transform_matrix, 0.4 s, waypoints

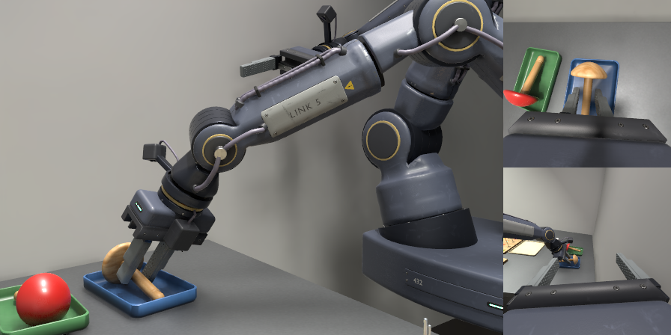R 263 -335 291, 98 -6 -20, -1 -97 22, 110. L 568 -262 31, 29 -45 -85, -96 -8 -28, 29. Camera 953 441 307, -63 -76 -16, -77 64 0
right matrix: 0.213 -0.013 0.977 0.263 0.214 -0.975 -0.059 -0.335 0.953 0.222 -0.205 0.291; gripper: 0.110
left matrix: -0.058 -0.956 0.286 0.568 -0.890 -0.080 -0.450 -0.262 0.453 -0.281 -0.846 0.031; gripper: 0.029

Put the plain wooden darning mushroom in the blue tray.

right matrix: 0.212 -0.013 0.977 0.263 0.215 -0.975 -0.060 -0.335 0.953 0.223 -0.204 0.291
left matrix: -0.058 -0.956 0.286 0.565 -0.889 -0.081 -0.450 -0.260 0.454 -0.281 -0.846 0.036; gripper: 0.038
